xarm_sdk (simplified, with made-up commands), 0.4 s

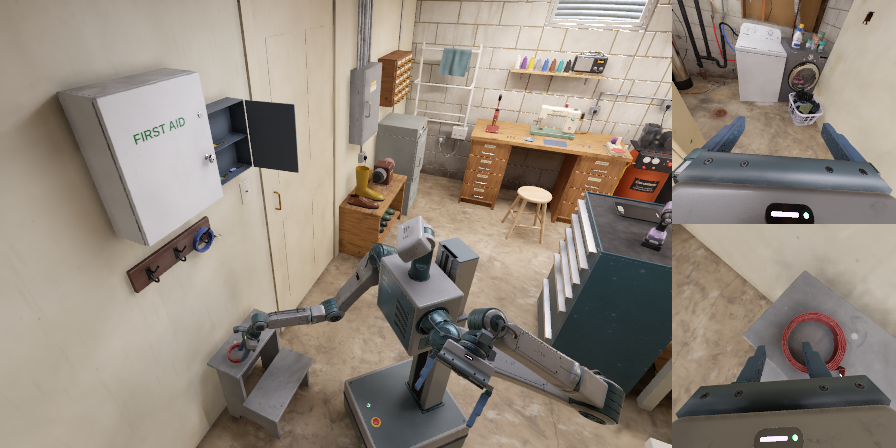R 742 -349 558, 51 2 -86, 3 -100 0, 52. L 328 516 1308, 81 45 -38, 52 -84 11, 110. Camera 694 828 2051, -29 -78 -56, -94 35 0
right.set_servo_cartesian([742.0, -349.0, 557.9, -179.9, -30.6, 1.6])
right.set_gripper_position(402)
left.set_servo_cartesian([327.9, 515.8, 1308.1, 163.4, -66.4, 47.1])
left.set_gripper_position(850)

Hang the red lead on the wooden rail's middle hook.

right.set_servo_cartesian([740.7, -349.3, 552.4, -179.7, -30.1, 1.8])
left.set_servo_cartesian([327.8, 515.8, 1308.1, 163.3, -66.5, 47.2])
